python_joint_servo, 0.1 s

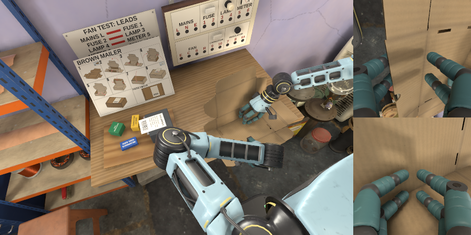R joints 86 48 -112 103 -81 39 142, 464 -90 803, 9 51 -86, 8 85 51, 10, tips 18 -12 131, 19 14 131, -19 14 131, -19 -13 131. L joints 84 17 -116 129 -141 79 123, 324 -7 800, 43 -14 -89, 90 1 44, 42, tips 19 28 131, 19 -30 131, -19 -32 132, -19 28 131. Torso joints 652. Base. Camera 110 311 1559, 56 -13 -82, -40 -91 -12
right.servo_j([1.503, 0.833, -1.952, 1.801, -1.407, 0.681, 2.487])
right.gripper.move(0.010)
right.move_thumb(0.018, -0.012, 0.131)
right.move_index(0.019, 0.014, 0.131)
right.move_middle(-0.019, 0.014, 0.131)
right.move_ring(-0.019, -0.013, 0.131)
left.servo_j([1.458, 0.289, -2.030, 2.250, -2.452, 1.381, 2.141])
left.gripper.move(0.042)
left.move_thumb(0.019, 0.028, 0.131)
left.move_index(0.019, -0.030, 0.131)
left.move_middle(-0.019, -0.032, 0.132)
left.move_ring(-0.019, 0.028, 0.131)
torso.move(0.652)
base.move(0.000, 0.000, 0.000)

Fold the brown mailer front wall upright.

right.servo_j([1.492, 0.828, -1.956, 1.792, -1.409, 0.672, 2.478])
right.gripper.move(0.021)
right.move_thumb(0.018, -0.024, 0.134)
right.move_ring(-0.019, -0.020, 0.133)
left.servo_j([1.552, 0.330, -1.947, 2.272, -2.320, 1.373, 2.073])
left.gripper.move(0.040)
left.move_index(0.019, -0.029, 0.131)
left.move_middle(-0.019, -0.027, 0.131)
